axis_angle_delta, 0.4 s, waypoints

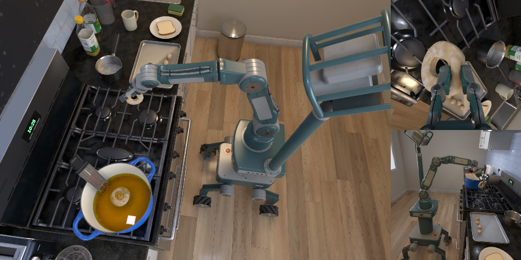R 627 29 1170, 55 -16 -82, 71 -43 56, 12. Base. Camera 299 620 2052, 4 -45 -89, -99 -13 2

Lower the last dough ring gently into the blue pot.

position: -2.2 15.4 2.9; rotation: -0.05 0.02 1.00 14.3; gripper: 1.2
base: 0.0 0.0 0.0
